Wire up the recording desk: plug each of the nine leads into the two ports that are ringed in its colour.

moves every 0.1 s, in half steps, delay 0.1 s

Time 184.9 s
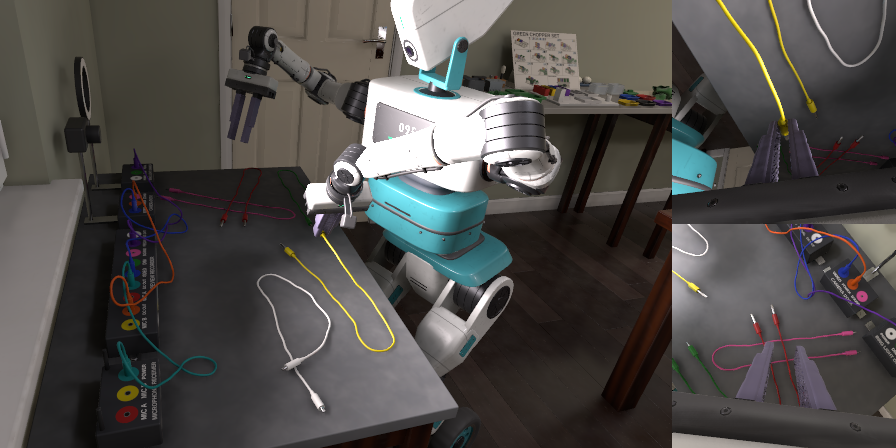C529 R443617564483591462408499540030e494595640 L500639493487586549403500476013e562552421

L424460428458552496500
L425466430458552501500
L425470430460552506500
L424476426459552511500
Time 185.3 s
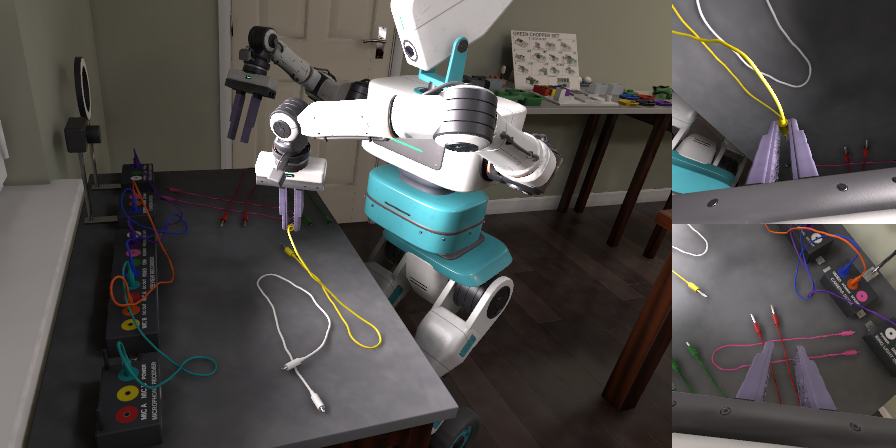C529 R443617564483591462408499540030e494595640 L483630477504597523401500516013e547551435

L423480424459554515500
L421482425460554519500
L419482425463552522500
L419484425465552526500
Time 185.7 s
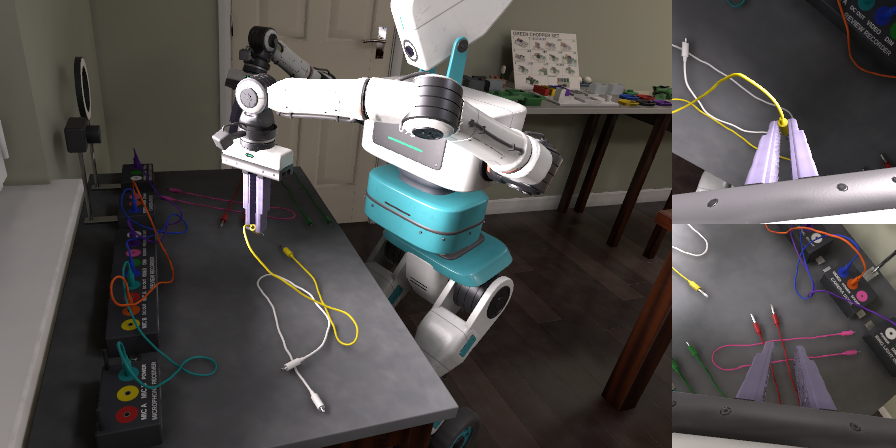C529 R443617564483591462408499540030e494595640 L466625462496600494416500554013e541552445

L418486423468554529500e509490497
L417488424471554532500e518494479
L417490424475554535500
L417492424478554538500
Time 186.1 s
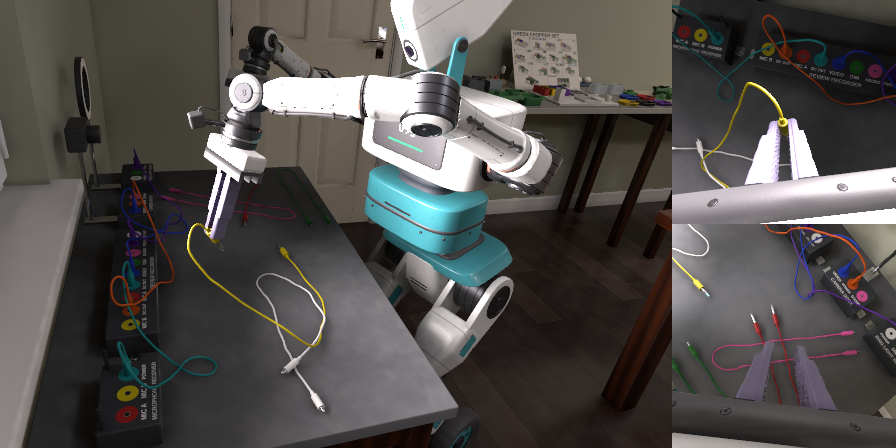C529 R443617564483591462408499540030e494595640 L449622445470593480444500583013e543552441

L415496425483554540500
L412500428489552538500
L413502432492550537500
L420508438493542534500
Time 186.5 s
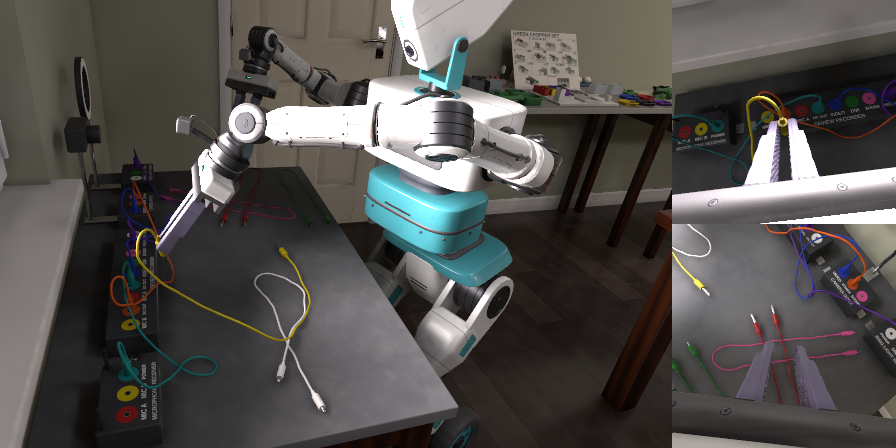C529 R443617564483591462408499540030e494595640 L430621429439579489481499598013e546564429

L429516447494528525500
L441530462496518518500
L466552483
L493568494
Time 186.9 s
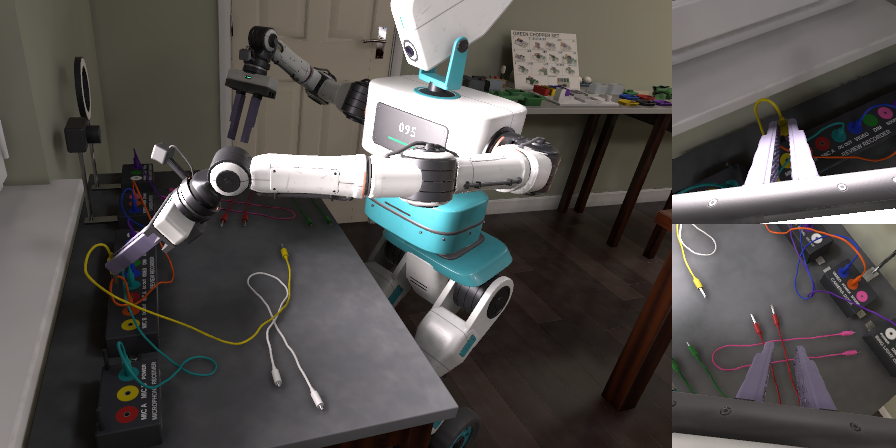C529 R443617564483591462408499540030e494595640 L417626419426568501500499600013e540581432

L515560499
L530548500500502500500
L532534501
L526520501
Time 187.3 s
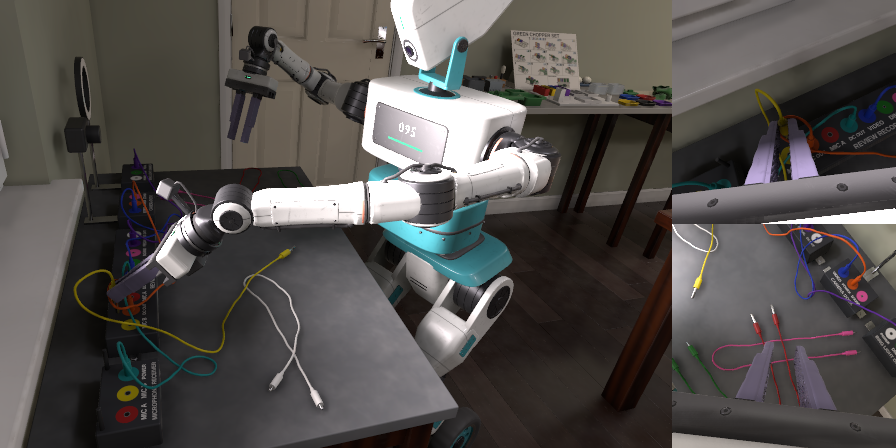C529 R443617564483591462408499540030e494595640 L421639418426567501501500600013e546584425

L515508501
hold
hold
L499500503
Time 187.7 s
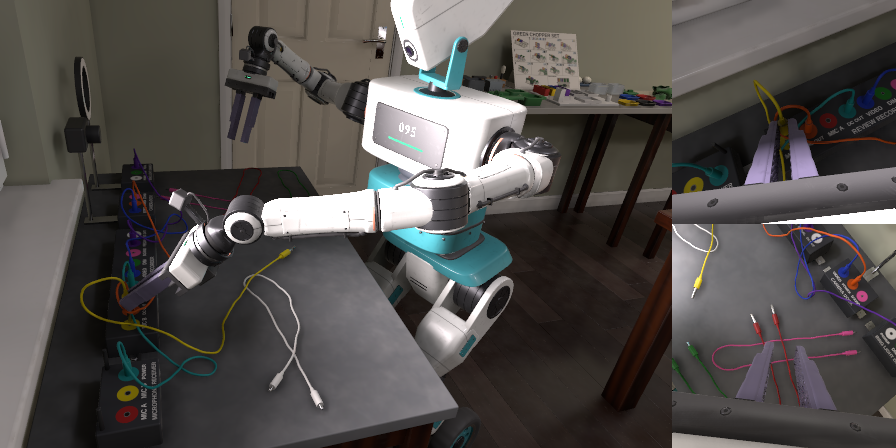C529 R443617564483591462408499540030e494595640 L424640418426567501501500600013e548583423

L499506503
L499512503
L500516500
L502516499
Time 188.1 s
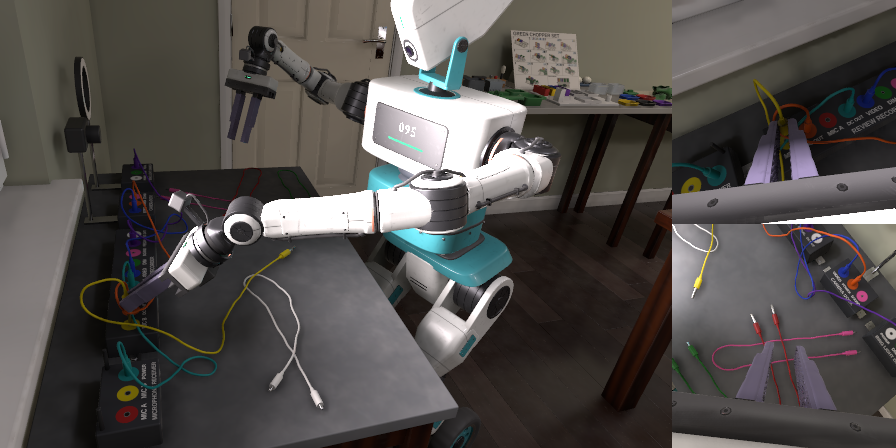C529 R443617564483591462408499540030e494595640 L423642419426567501501500600013e547584424

L503520501
L501522504
L501512502
hold
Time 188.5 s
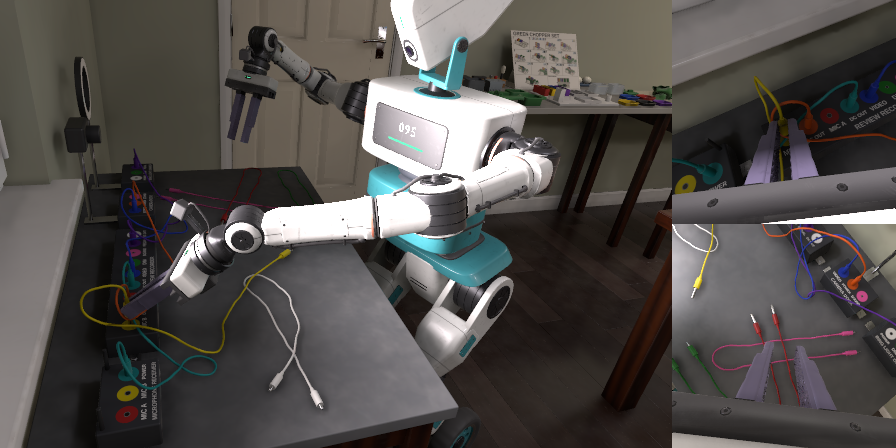C529 R443617564483591462408499540030e494595640 L424645419425566501501500600013e548586423

hold
L503528501
L503548503
L503556503
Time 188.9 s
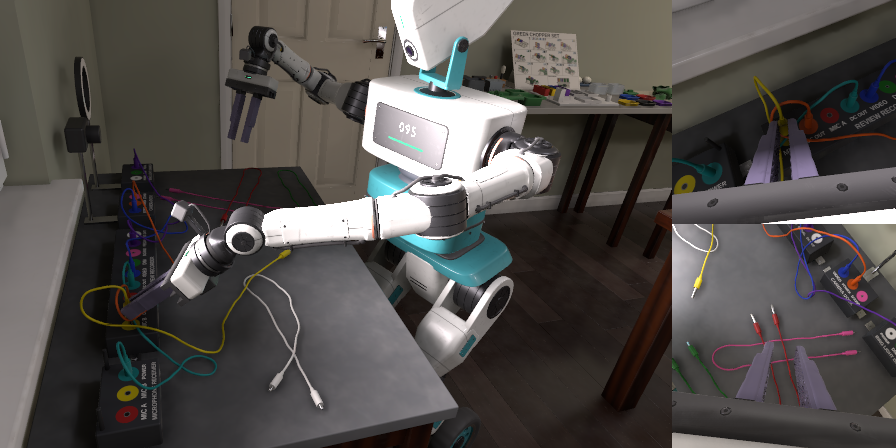C529 R443617564483591462408499540030e494595640 L423647419425566501501500600013e548587423

L505562502
L505564502
L505548502
L503532503
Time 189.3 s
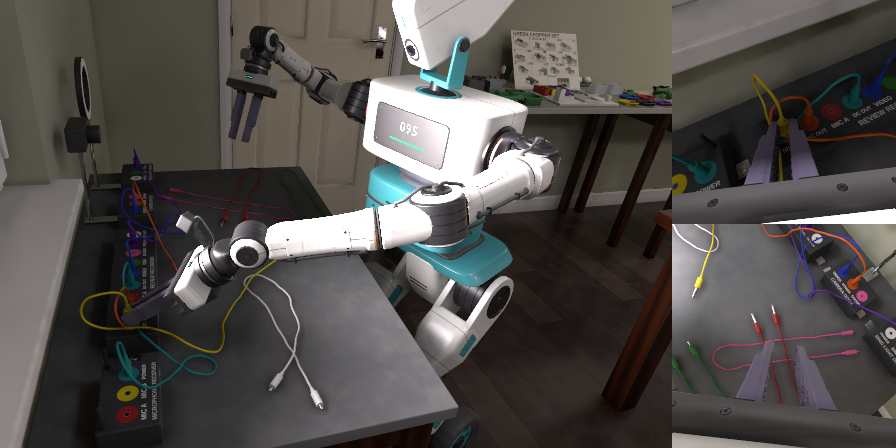C529 R443617564482591461408499540030e494595640 L423649419422563501501500600013e548590423

R495502498 L503514503
L501504502
L499500503
L499504503
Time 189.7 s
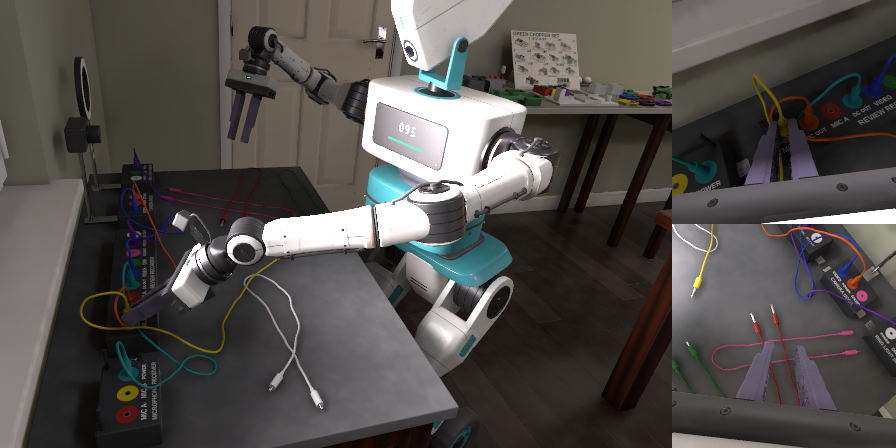C529 R443617564483591462408499540030e494595640 L423649419425566501501500600013e547588424

L499508503
L499510503
hold
hold
L501526502
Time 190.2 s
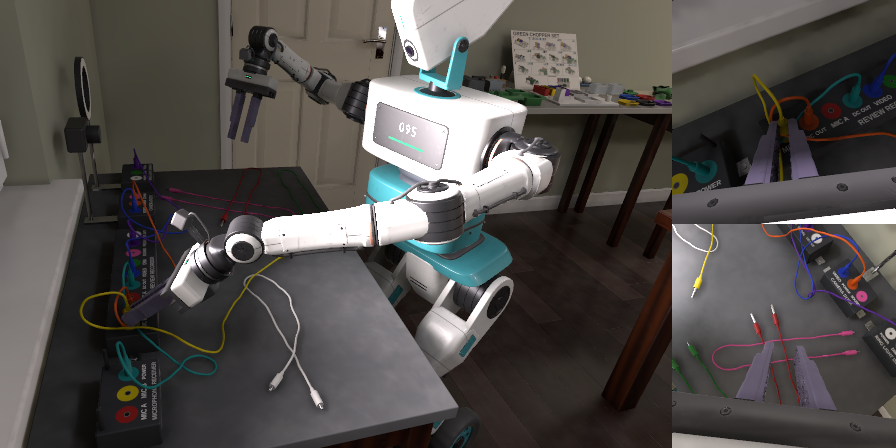C529 R443617564483591462408499540030e494595640 L423649419425566501501500600013e547589424

L503540503
L505554502
L507564502
L508566504
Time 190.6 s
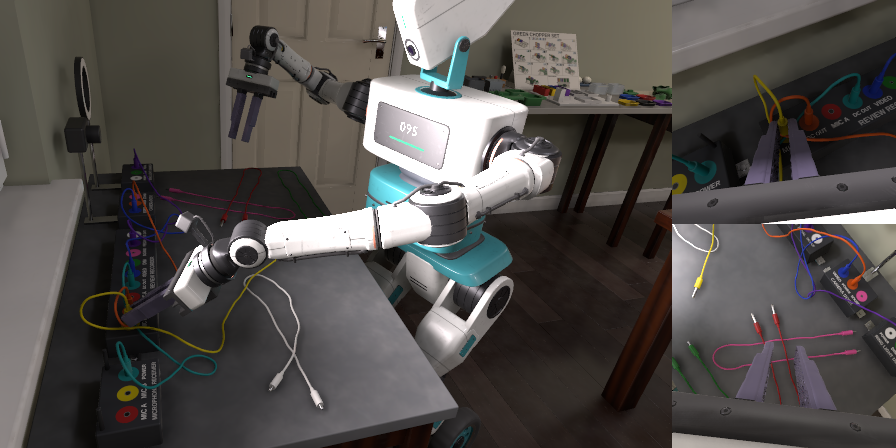C529 R443616564482591461408499540030e494595640 L423649419422562501501500600013e548590423

L508560504
L505538502
L503514503
L501502504
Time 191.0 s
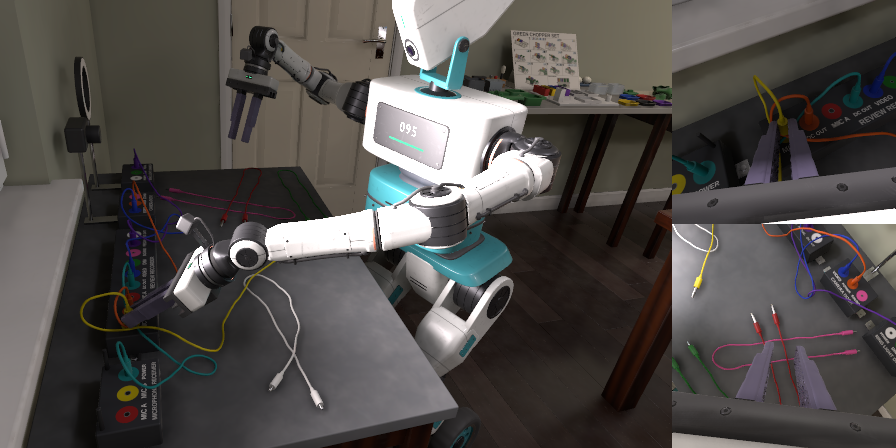C529 R443617564483591462408499540030e494595640 L423650419424565501501500600013e548589423

L501496502
L501498502
L501504502
hold
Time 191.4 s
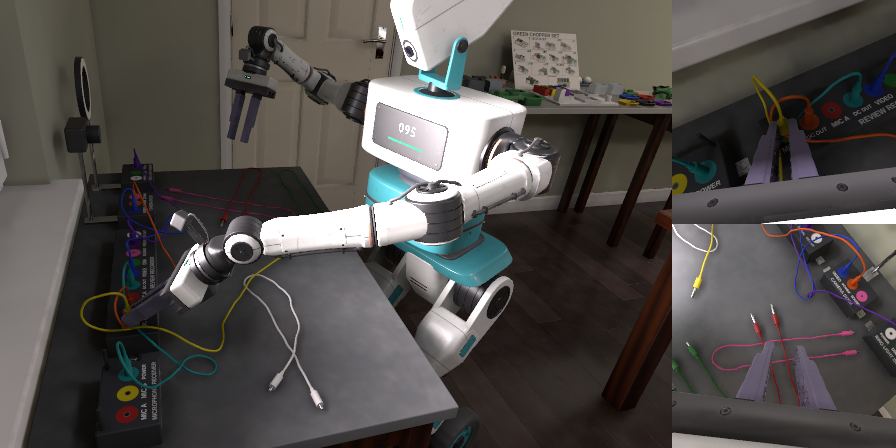C529 R443617564483591462408499540030e494595640 L423649419425567501501500600013e547589424

L501506502
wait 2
L501478504
L501452504e504462494
L501428504
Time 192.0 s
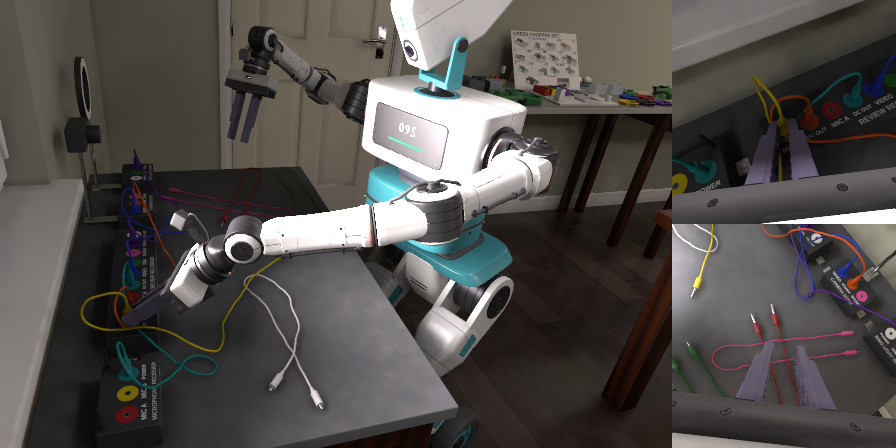C529 R442617564483591462408499540030e494595640 L423649419426568501501500600013e547586424

L501416504
L502432499
L499430496
L502426499
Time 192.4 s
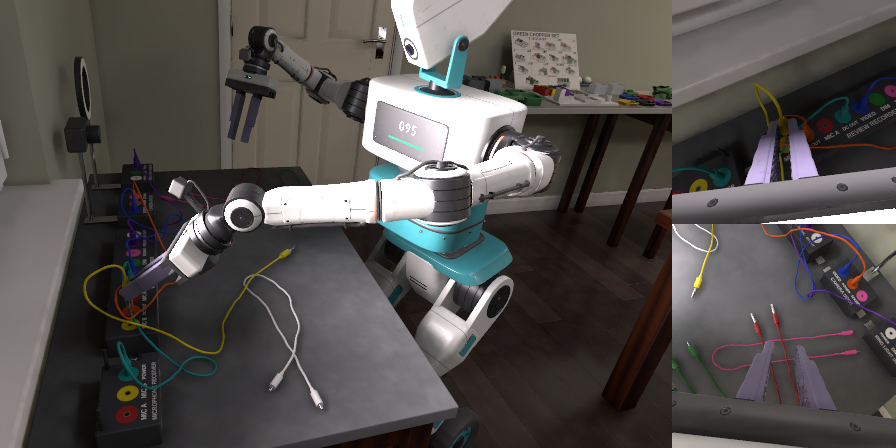C529 R443617564483591462408499540030e494595640 L423632419426567501501500600013e548577423

L508434499
L525460499
L540488500
L532516499
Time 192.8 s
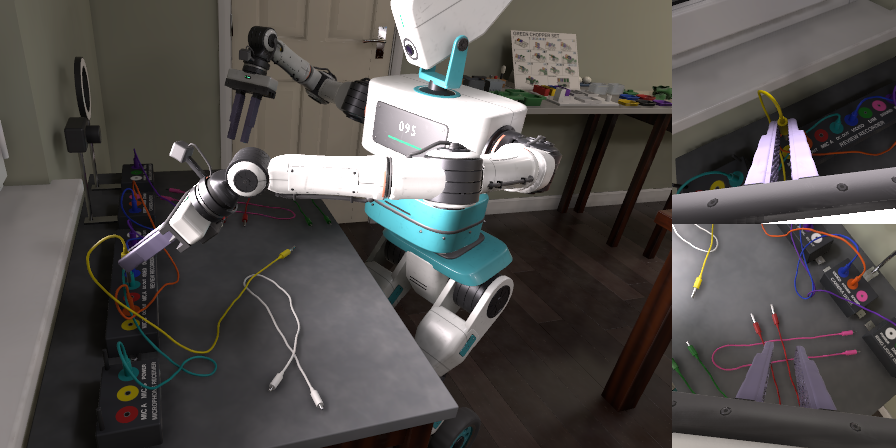C529 R443617564483591462408499540030e494595640 L427620419426567501501500600013e554570419

L515540499
L503562501
L498570501
L483562500
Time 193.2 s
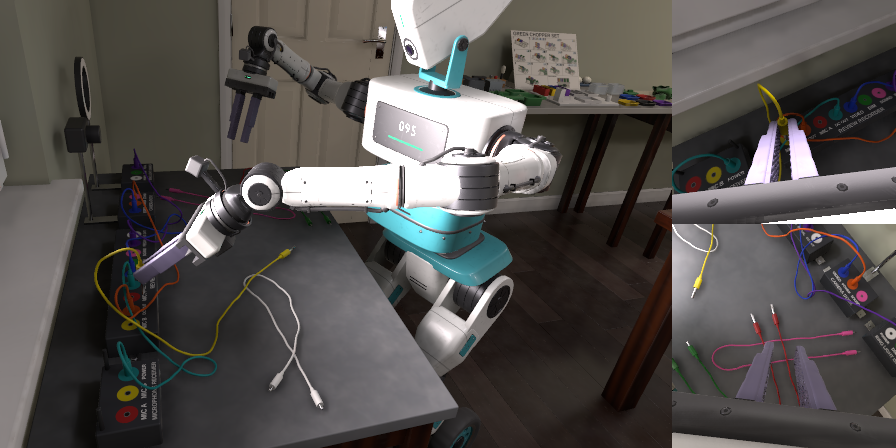C529 R443617564483591462408499540030e494595640 L431630419426567501501500600013e555575418

L470550500
L468534501
L473520501
L485510501
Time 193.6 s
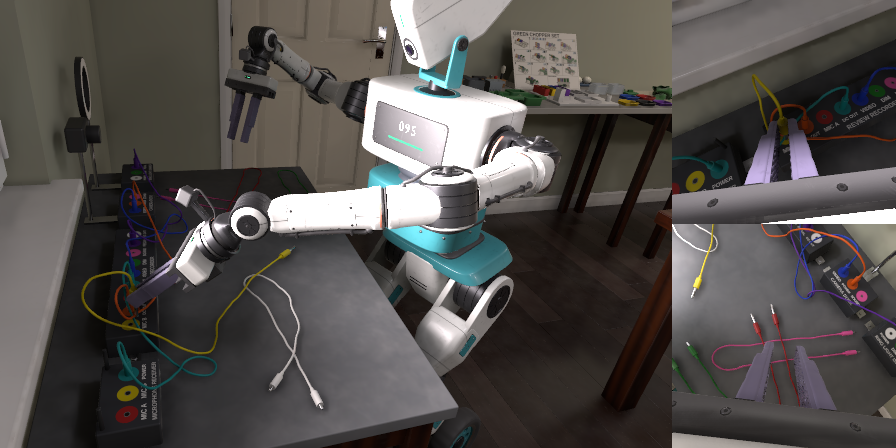C529 R443617564483591462408499540030e494595640 L425640419426567501501500600013e548583423

L496502500
hold
hold
L500500500
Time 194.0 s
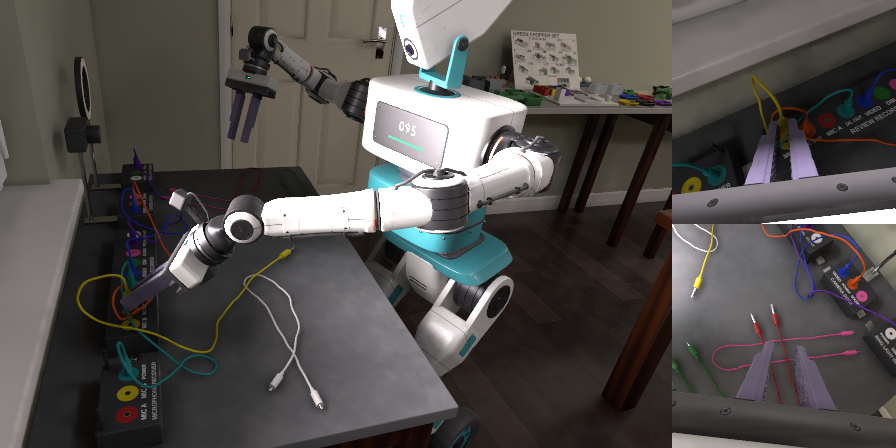C529 R443617564483591462408499540030e494595640 L424641419426567501501500600013e548583423

L497502499
L495506498
L489508498
L478504493
L473502491
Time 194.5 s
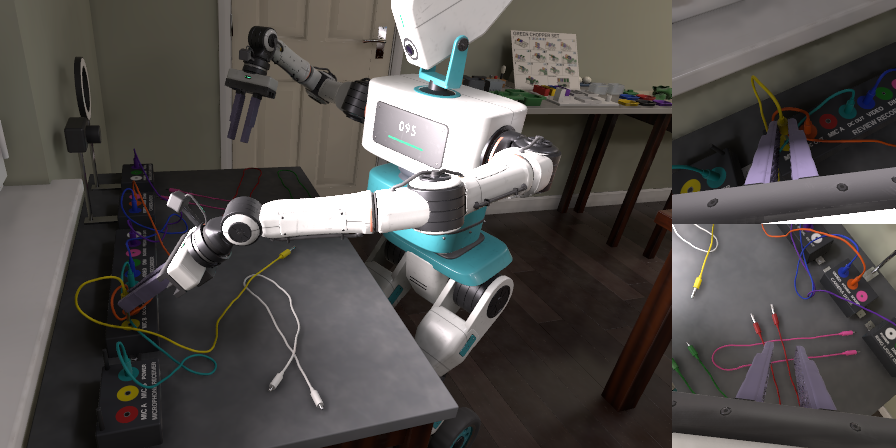C529 R443617564483591462408499540030e494595640 L422642418426567501501500600013e545586426

L471500490
L465494487499498503500
L468494488
L483500494
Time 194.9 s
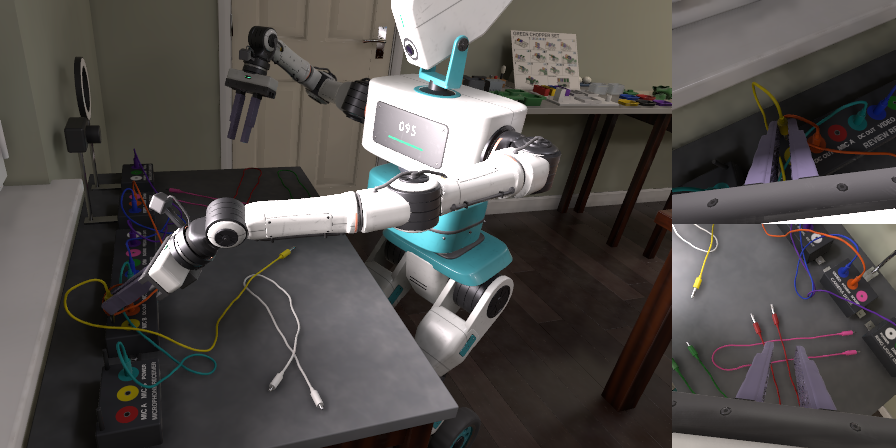C529 R443617564483591462408499540030e494595640 L415641416425567501501500600013e535590440

L500500496
L518498498
L526500501500500500500
L530500506
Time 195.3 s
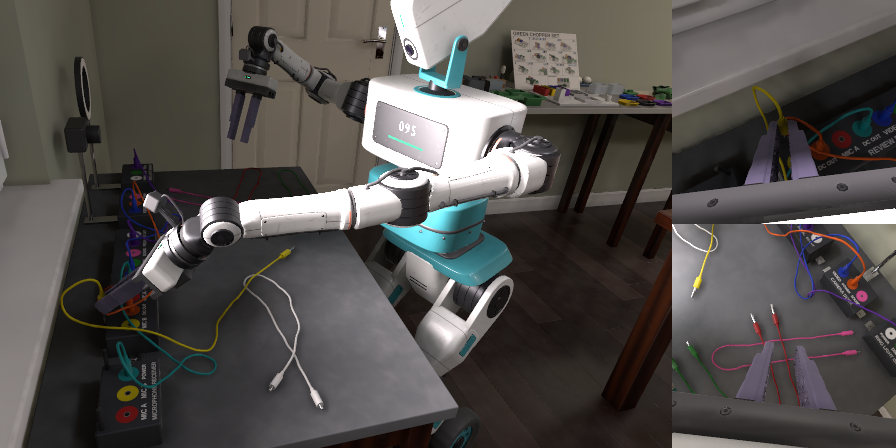C529 R443617564483591462408499540030e494595640 L416641416425566500500501600013e540588432

L541494506
L556492503
L559496491
L549500478
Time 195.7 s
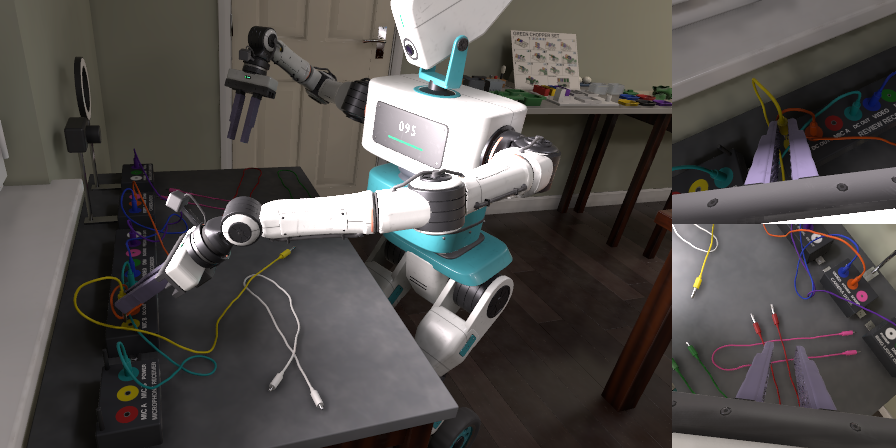C529 R443617564483591462408499540030e494595640 L426640416425566500500501600013e552582419

L535502468
L524500466
L510504481
L498504501
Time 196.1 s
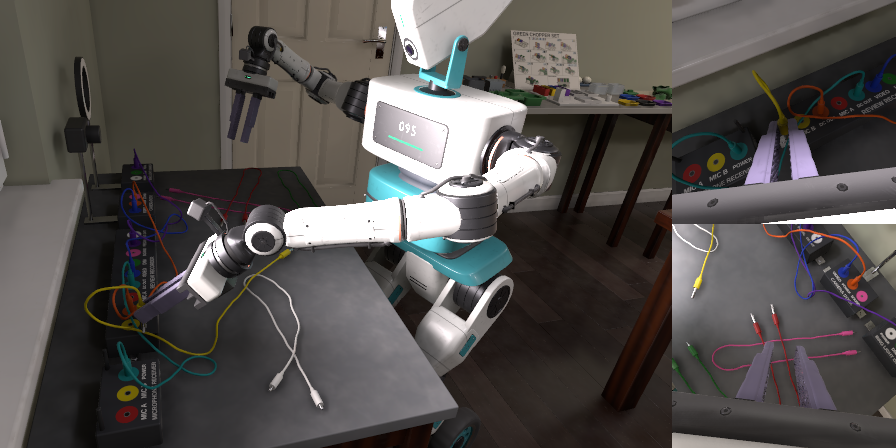C529 R443617564483591462408499540030e494595640 L433640410425566500501500600013e557582415

L485504518
L480500527
L477500530
L474500527
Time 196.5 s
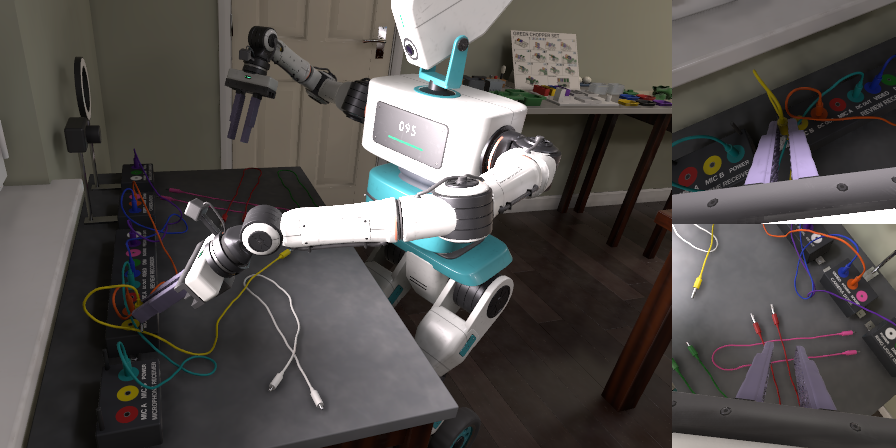C529 R443617564483591462408499540030e494595640 L430641414425567501501500600013e553582418

L474500522
L476500517
L483500511
L488500507
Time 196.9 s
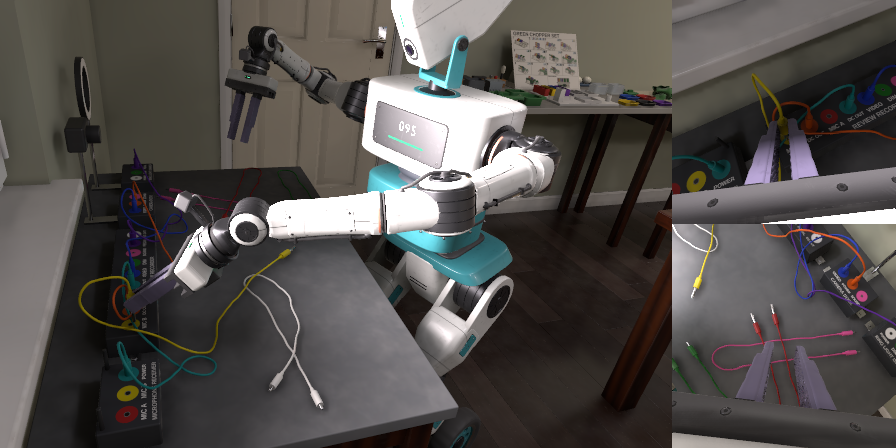C529 R443617564483591462408499540030e494595640 L425641418425567501501500600013e548583423

hold
L496500501
hold
L500500500
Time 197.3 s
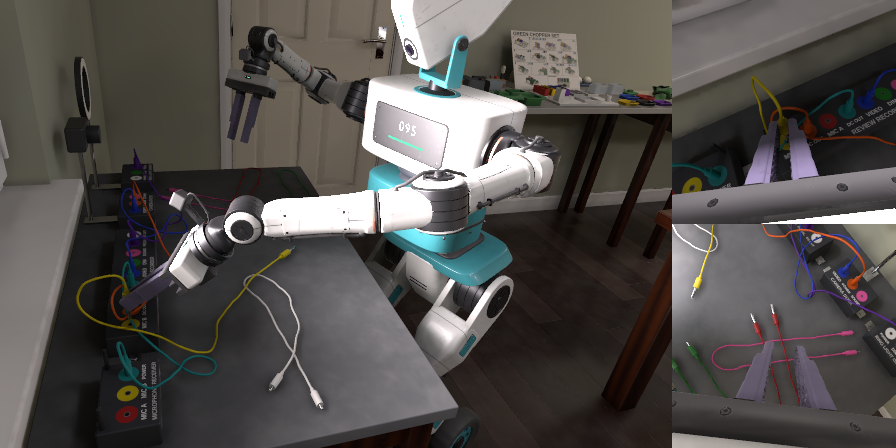C529 R443617564483591462408499540030e494595640 L423641419425567501501500600013e548584423

L499500498
L488496496
L478494493
L478498491
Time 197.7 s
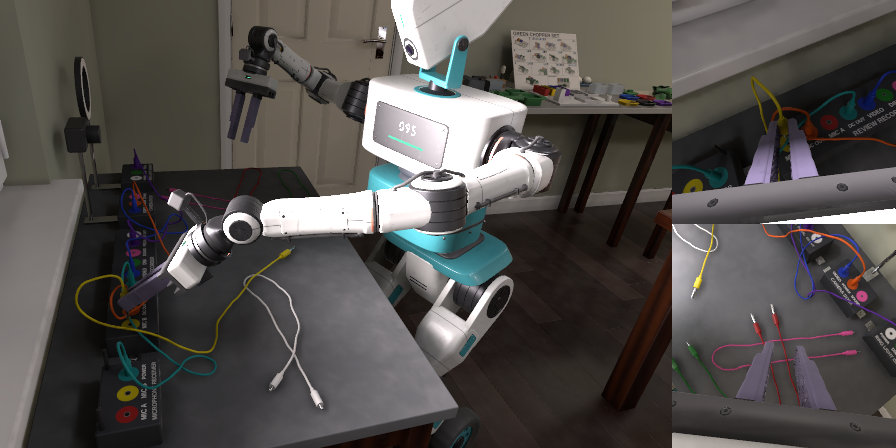C529 R443617564483591462408499540030e494595640 L421640418425567501501500600013e545585426

L483502494
L489508498
L496512500
L499516498
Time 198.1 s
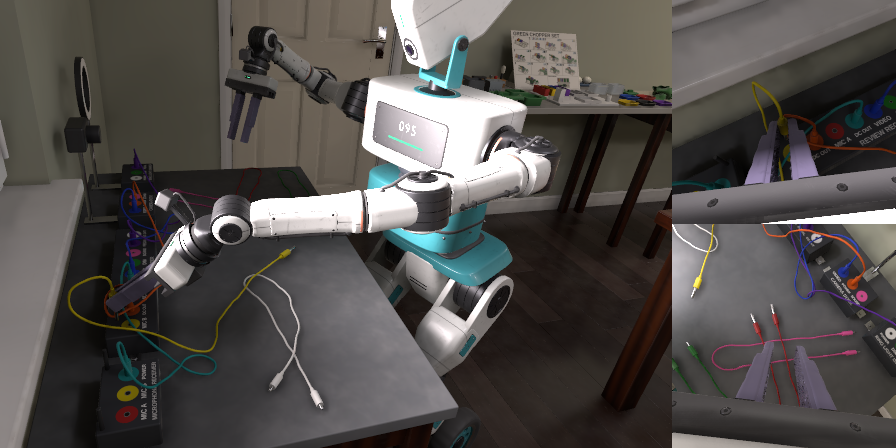C529 R443617564483591462408499540030e494595640 L418641417425567501501500600013e542588430

L502516499
L500510500
L500504500
hold
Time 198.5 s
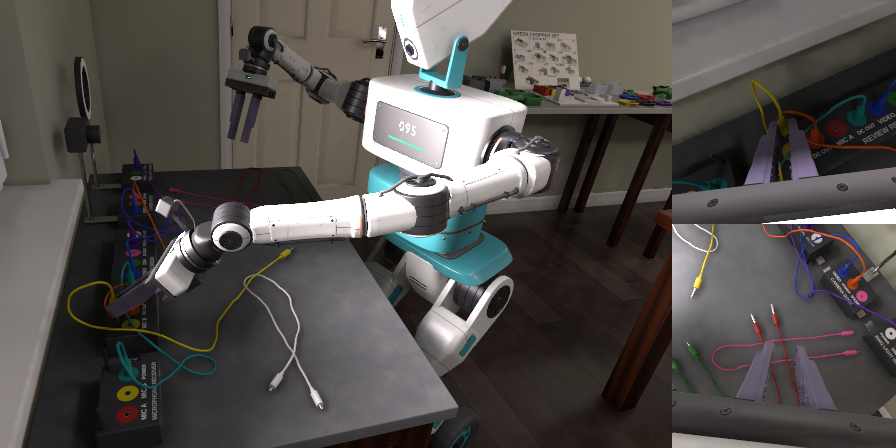C529 R443617564483591462408499540030e494595640 L418643417425566501501500600013e542589430

hold
L500498500
L500492500
L503492501
L508500504
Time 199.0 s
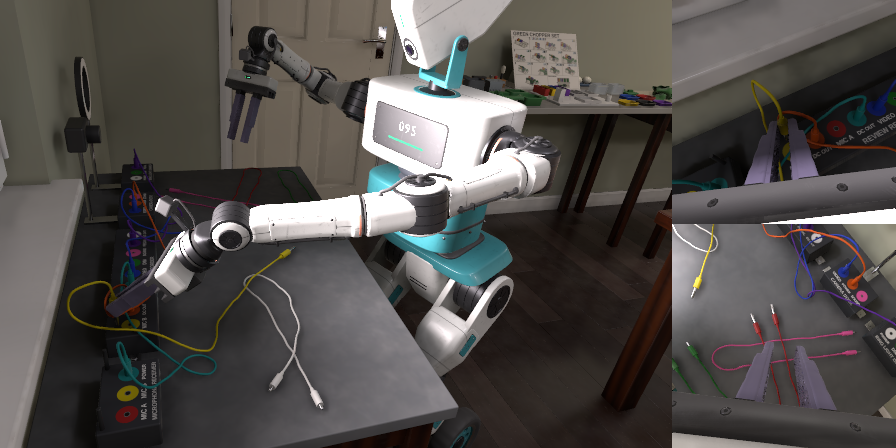C529 R443617564483591462408499540030e494595640 L418642417425567501501500600013e542588429

L517502505
L529500509
L534500511
L535500513
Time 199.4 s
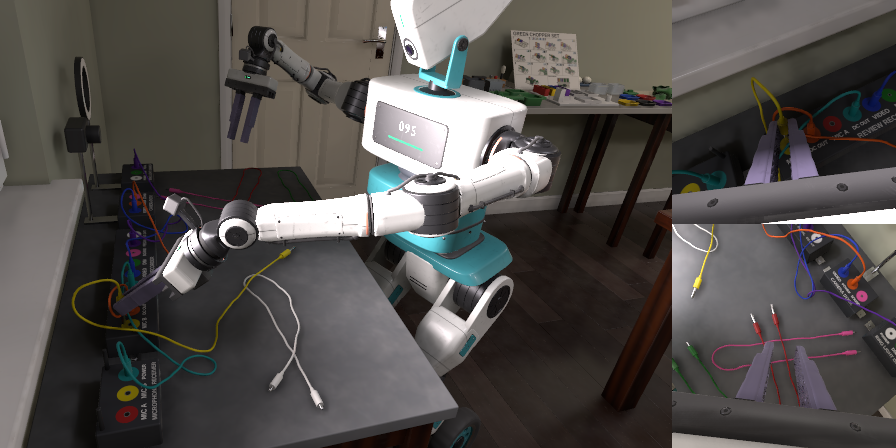C529 R443617564483591462408499540030e494595640 L423643419425566500501500600013e548584423

L535502513
L534500511
L536500510
L532498512
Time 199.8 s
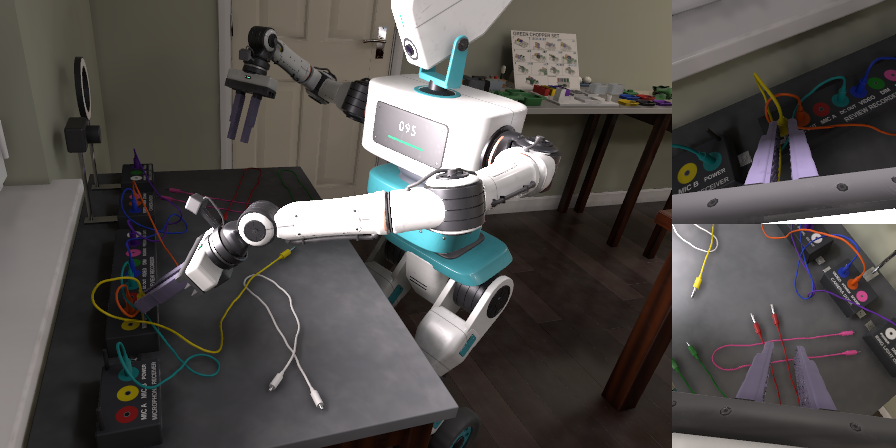C529 R443617564483591462408499540030e494595640 L430642421425566500501500600013e555579417

L517486506
L498476501
L471480491
L451496484
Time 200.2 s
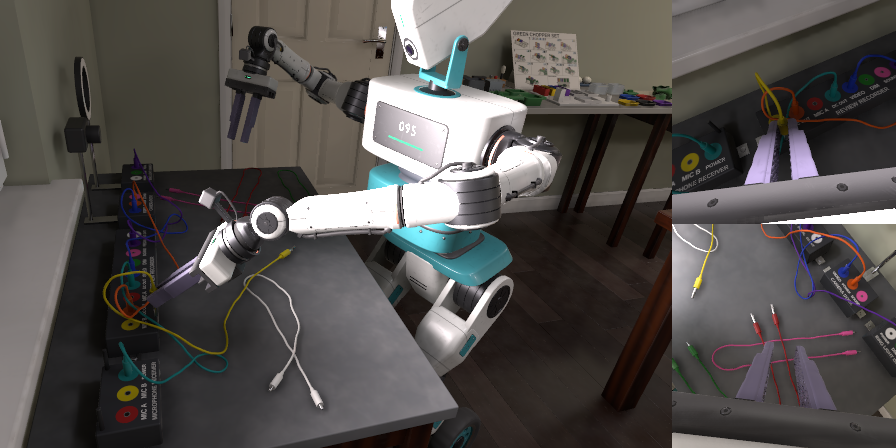C529 R443617564483591462408499540030e494595640 L432639422425567501501500600013e555578417

L451508484
L465512487500500500500
L482506492
hold
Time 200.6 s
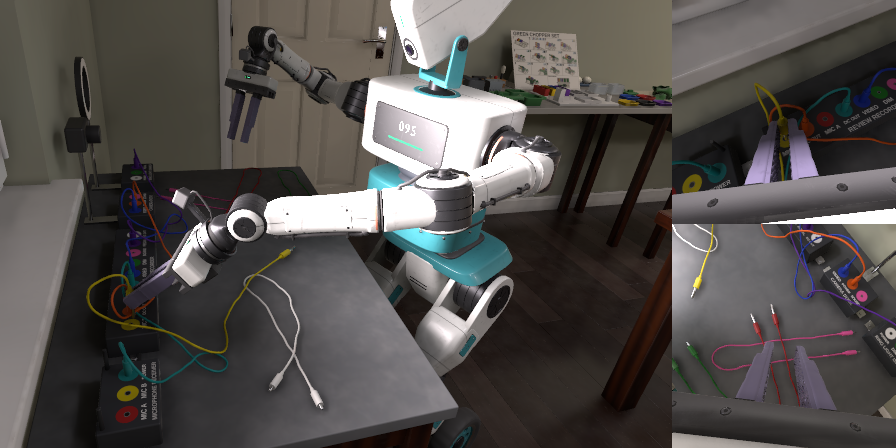C529 R443617564483591462408499540030e494595640 L424641419426567501501499600013e548584423

L498498501
hold
hold
L500500500
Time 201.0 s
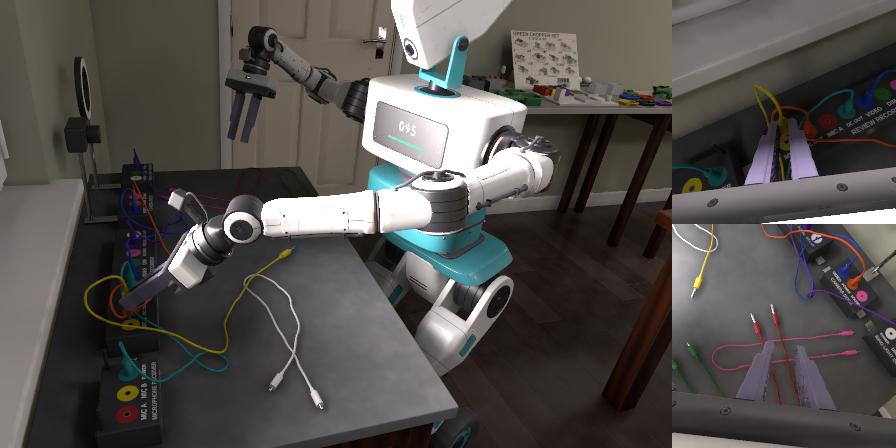C529 R443617564483591462408499540030e494595640 L423640419426567501501500600013e548584423

L500504500
L502510499
L502514499
L502516499
L502518499
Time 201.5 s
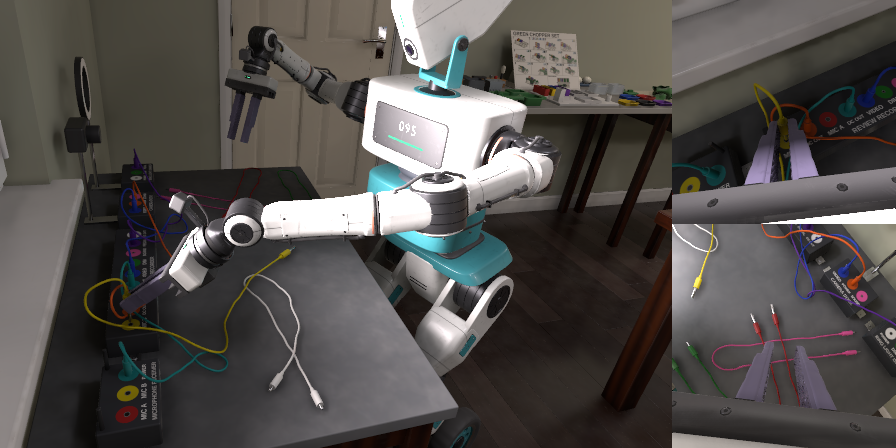C529 R443617564483591462408499540030e494595640 L424643419426567501501500600013e548585423

L502520499
L504518500
hold
L503504501
